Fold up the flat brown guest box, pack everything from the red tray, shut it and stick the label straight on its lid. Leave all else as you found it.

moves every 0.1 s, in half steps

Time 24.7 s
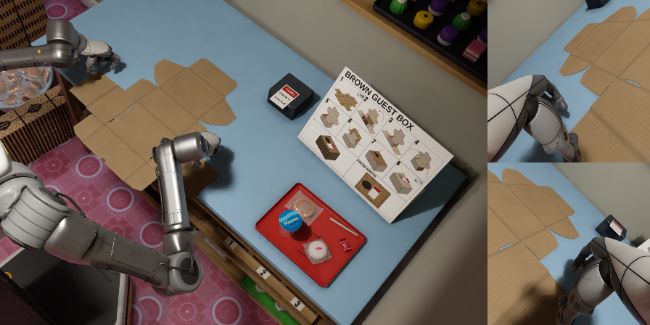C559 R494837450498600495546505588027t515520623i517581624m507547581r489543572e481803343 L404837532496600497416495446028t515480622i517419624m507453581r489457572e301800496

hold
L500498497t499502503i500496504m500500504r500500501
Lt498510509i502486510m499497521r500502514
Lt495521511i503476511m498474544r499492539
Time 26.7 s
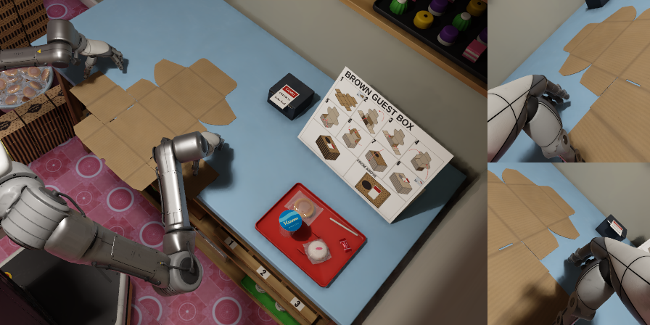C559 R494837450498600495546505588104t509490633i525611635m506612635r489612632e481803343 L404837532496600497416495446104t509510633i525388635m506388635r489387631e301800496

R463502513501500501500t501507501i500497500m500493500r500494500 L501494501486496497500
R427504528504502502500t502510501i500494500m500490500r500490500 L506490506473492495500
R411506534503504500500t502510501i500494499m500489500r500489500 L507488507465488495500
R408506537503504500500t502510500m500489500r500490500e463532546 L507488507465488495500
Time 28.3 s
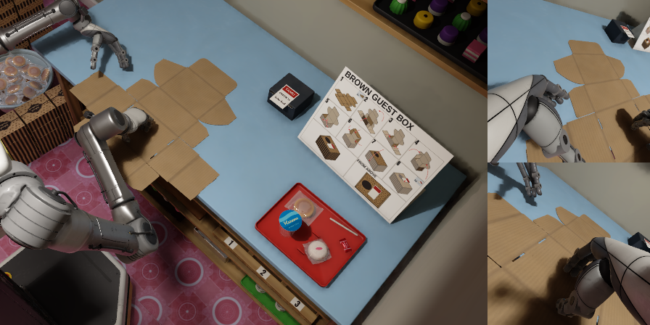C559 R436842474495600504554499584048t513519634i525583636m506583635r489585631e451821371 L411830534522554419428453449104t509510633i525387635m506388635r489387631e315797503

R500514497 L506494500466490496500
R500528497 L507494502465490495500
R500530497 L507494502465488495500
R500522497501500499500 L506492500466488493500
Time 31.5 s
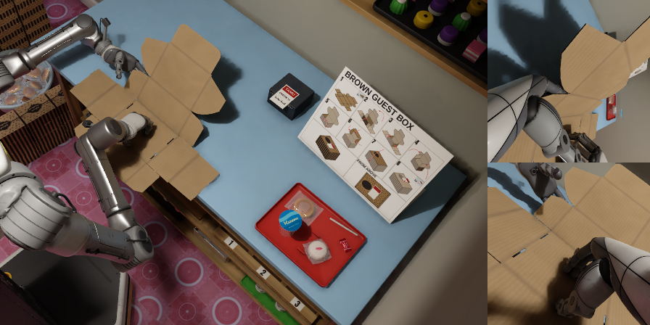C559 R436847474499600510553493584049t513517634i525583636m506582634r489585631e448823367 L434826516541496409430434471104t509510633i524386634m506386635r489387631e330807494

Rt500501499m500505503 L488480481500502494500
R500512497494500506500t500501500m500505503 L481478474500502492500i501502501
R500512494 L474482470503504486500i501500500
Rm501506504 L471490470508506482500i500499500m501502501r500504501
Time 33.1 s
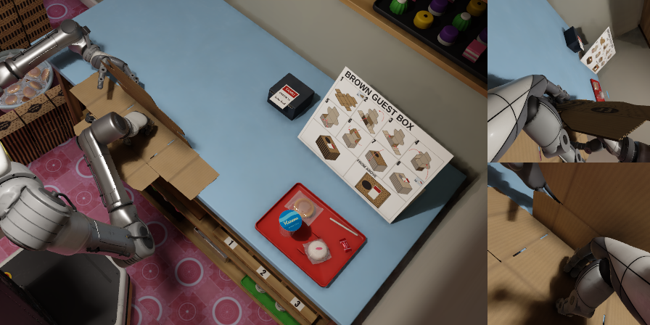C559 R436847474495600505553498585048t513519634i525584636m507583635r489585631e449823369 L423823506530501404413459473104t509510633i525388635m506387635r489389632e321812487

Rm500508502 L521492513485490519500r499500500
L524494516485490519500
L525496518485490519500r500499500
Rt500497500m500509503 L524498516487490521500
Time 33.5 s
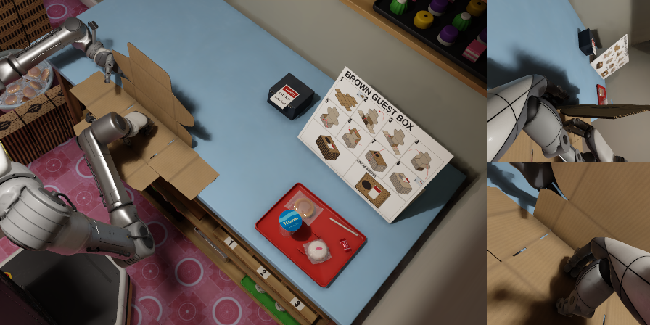C559 R436847474495600505553499585048t513519634i525584636m507583635r489585631e449823369 L428822510537495407422444472104t509510633i525388635m506387635r489389632e323810490

L526504522492492518500r500499500
L528514526495494515500r499499500
L525520523498498510500
L517522517
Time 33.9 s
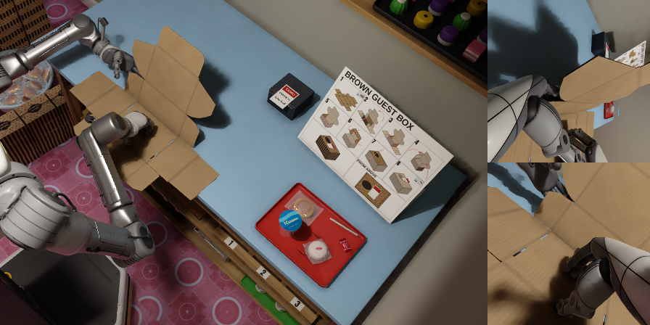C559 R436847474495600505554498584049t513518634i525584636m506583635r489585631e448823369 L434825516541495409430435472104t509510633i525388635m506387635r488387631e329807494

L508514509
hold
Rt500498500 Lr501500500
Rm500510503
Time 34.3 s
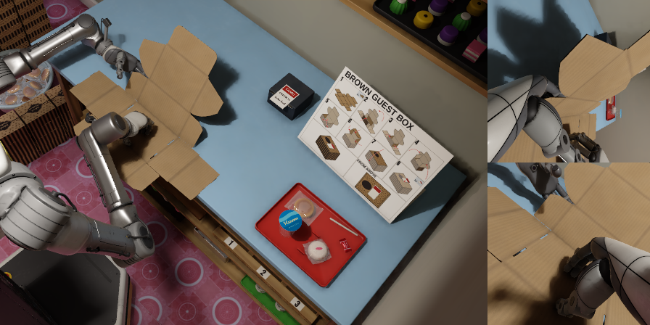C559 R436847474495600505554498584049t513518634i525584636m506583635r489585631e448823369 L435827517541495409430435472104t509510633i525388635m506387635r488387631e331806494

R503508494t499496501i500501500m500512503r500501500 L500498497501500501500
R517484483499502501500t499492500i500505500m500516502r500505500
R540458470499504501500t498489500i500508500m499521501r500508500e530490485 Li499500500
R565460455499506501500t499491499i500510499m500511498r500510500e541488467 L500498497
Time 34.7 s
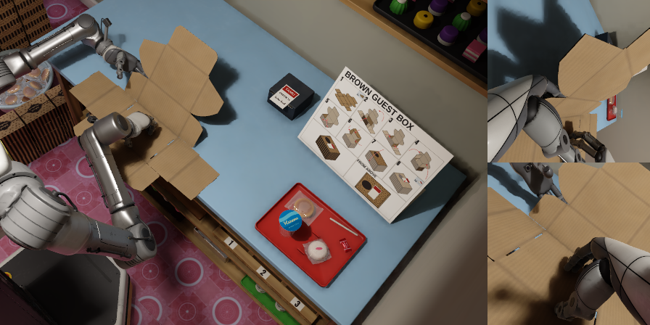C559 R440843471495600505555499584067t512511634i525588636m506599637r489589631e451822367 L435827517541496409430434472104t509510633i525388635m506387635r489387631e331806494

R578480443500508500500t499492500i500511500m500503499r500511500e542488446
R585494436500510500500t499493500i500509500m500499499r500509500
R588494436500510500500
R587496437500508500500t500498500 Li501500500
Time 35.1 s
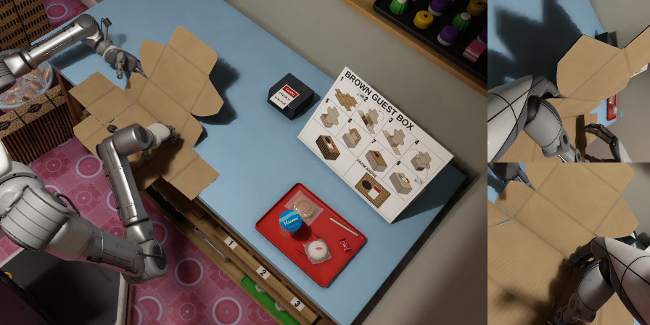C559 R458840459495600505560499580084t510501634i525600636m506602636r489601632e459820353 L435827517541496409430434472104t509510633i524388635m506387635r489387631e330806494

R588496439501508499500
R588496439501510499500e534476432
R585498439501510499500
R577502444501508499500
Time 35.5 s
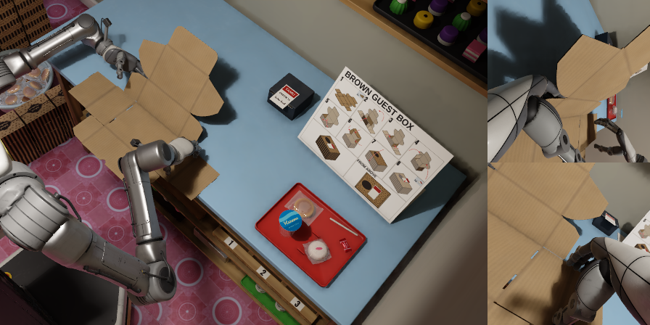C559 R477840446496600507565498576084t510501634i525601636m506602635r489601631e466815338 L435827517541496409430434472104t509510633i525388635m506387635r489387631e330806494

R565510452500506500500
R543524467499504499500 L503490503
R520538484 L505484506
R506540495 L504484504
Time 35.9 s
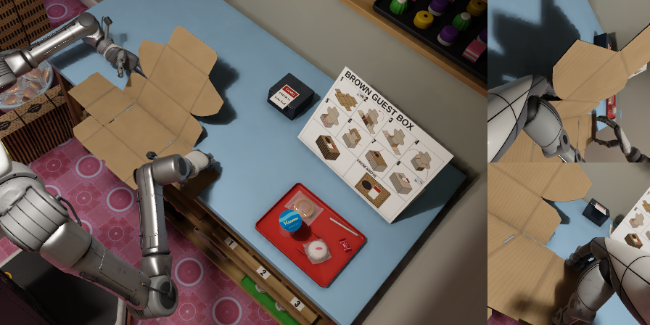C559 R487845439496600506567498574084t510501634i525601636m506602635r489601631e466813330 L435825518541496409430434472104t509510633i525388635m506387635r489387631e331805495

R500530497 L499486499
R499516499 L492482488499500499500
R497516497 L488480481
Rt500501500 L485484478499500496500
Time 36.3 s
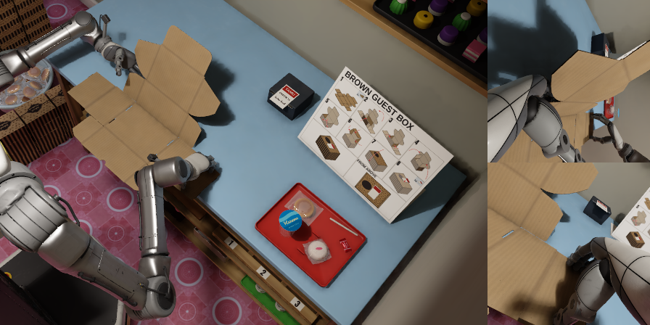C559 R487847439497600506567498574085t510500634i525601636m506601635r489601631e466814330 L434822516541495409430434472104t509510633i525388635m506387635r489387631e329806494

L481488477500502492500
Rt500502500m500500501 L475496474503502489500
L474500472505504487500
L477504475507506485500r499501500
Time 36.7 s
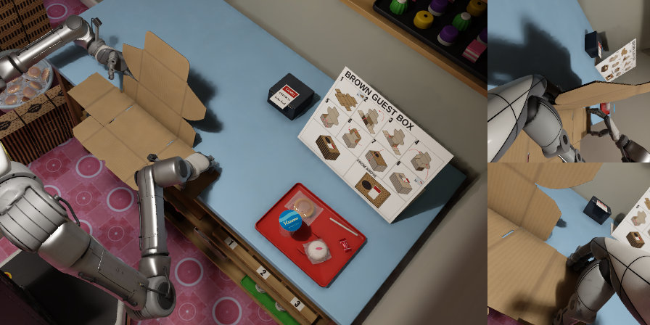C559 R487847439497600506567498574085t510500633i525601636m506601635r489601631e466814330 L429820511540494408425441471104t509510633i525388635m506387635r489386631e323809490

L481506480512510483500
Rt500503501m500501501 L482508484513510482500
L482510484513510482500r499501500
L482510484513512485500r499502501
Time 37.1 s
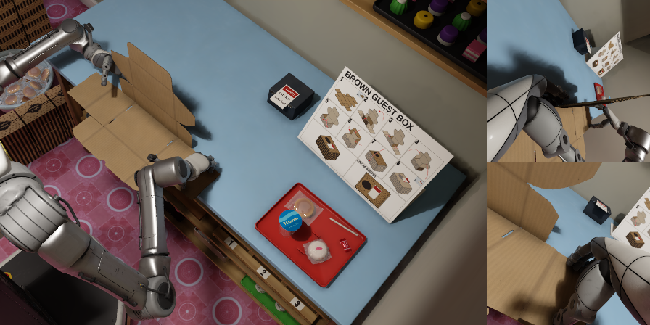C559 R487847439497600506567498574085t510500634i525601636m506601635r489601631e466814330 L425822507533499406416454471104t509510633i525388635m506387635r489386631e321812487

L485510487515514483500
L486512488515514483500
Rt501503500 L486512488516514485500
L486510488517516486500
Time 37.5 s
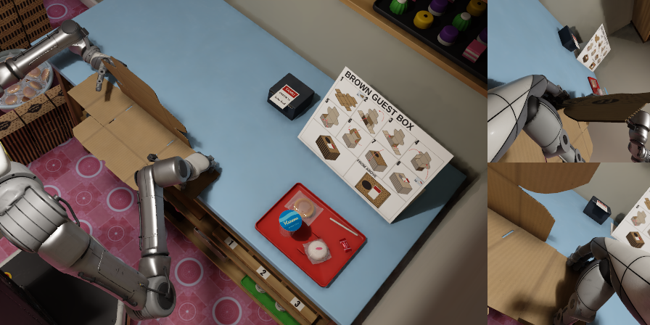C559 R487847439497600506567498574085t510500634i525601636m506601635r489601631e466814330 L421825505524506403409468476104t509510633i525388635m506387635r489387631e322812487

Rt501504500 L488510490517518486500
Rm500501502 L489510491517520486500r498501500
L489512491517520486500
L489512491517518489500
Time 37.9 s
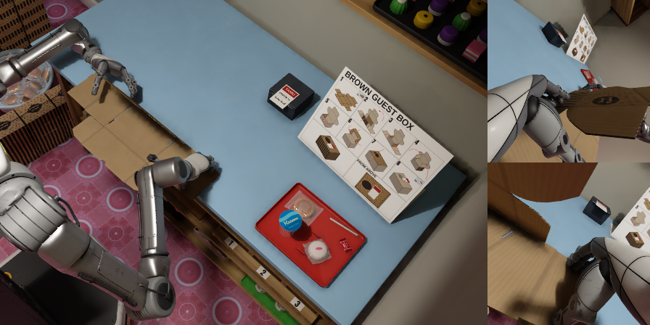C559 R487847439497600506567497574085t510500633i525601636m506601635r489601631e466814330 L418828503512517402403481485104t509510633i525388635m506387635r489387631e324811488

Rt501505501 L490510493514516492500
L492510494514516492500
L494510494513514490500
Rm500501500 L496506496509510495500
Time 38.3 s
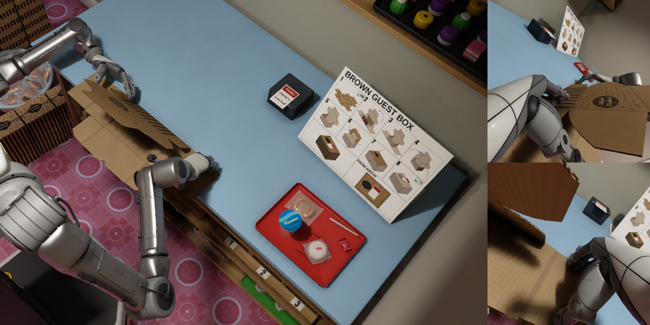C559 R487847439497600507567497574084t510500634i525601636m507601636r489601631e465814330 L415831502502527404401489495104t509510633i525388635m506387635r488387631e326810490

L500502497503504500500
Rt501505501
L500498497
Lr500501501
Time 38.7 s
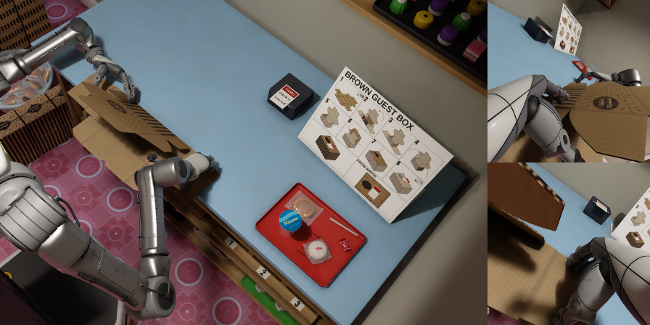C559 R487847439497600506567498574084t510500634i525601636m507601635r489601631e466814330 L415831502501528404401490496104t509510633i525388635m506387635r488387631e326809490

Rt501506501
L500500497
L493504487507506499500r500501500
L486508477514512495500
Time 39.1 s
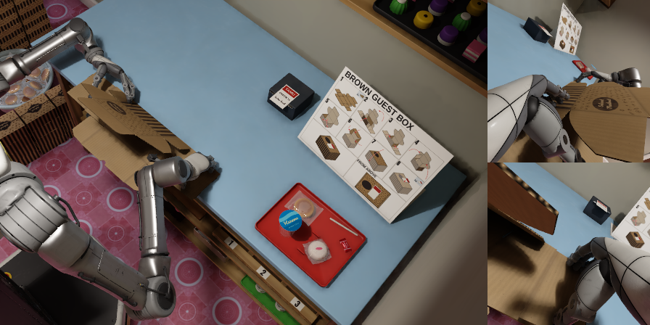C559 R487847439497600506567498574084t510500634i525601636m507601635r489601631e466814330 L414832501500530405401490497104t509510633i525388635m506387635r488387632e326810490

L486510480516516493500
Rm500501501 L492512488514518495500
Rt501506501 L497514491514518498500
L497516491513518499500
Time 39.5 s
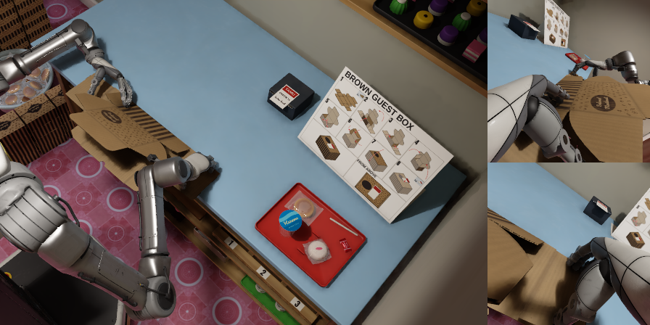C559 R487847439497600506567498574084t510500634i525601636m507601635r489601631e466814330 L412834499491541409400495508104t509510633i525388635m506387635r491385631e326809491

Rm499501501 L497512491508512500500r497503501
Rt501507501 Lr496504502
Lr496505502
hold
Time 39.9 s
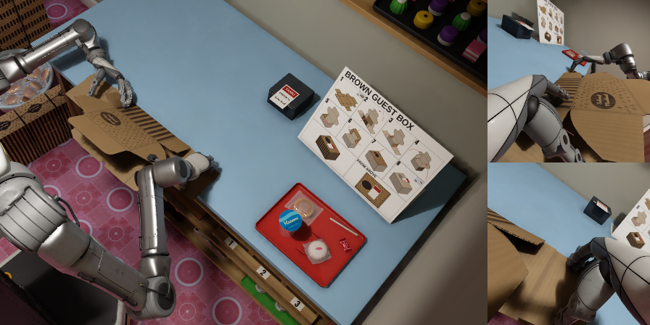C559 R487847439497600506567498574084t510500634i525601636m507601635r489601631e466814330 L412835499488546412401496511104t509510633i525388635m507387635r492384630e327808491

Lr495506502
Rt501507500m499501501 Lr495506502
Rm498501501 Lr494507502
Lr494507502
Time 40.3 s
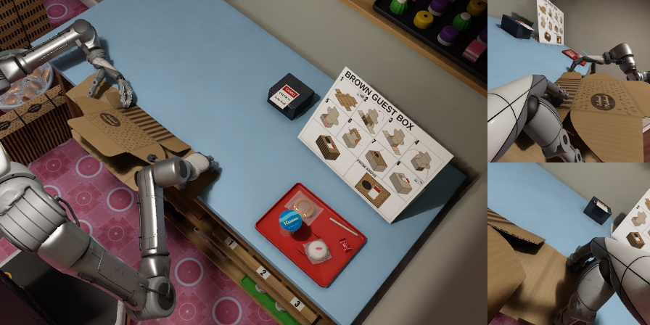C559 R487847439497600506567498574084t510500634i525601636m507601635r489601631e466814330 L412835499488545412401496512104t509510633i525388635m506387635r491385630e327809491

R499516499501502501500 Lr494507503
Lr494507503
Rt501508501
Lr494507502
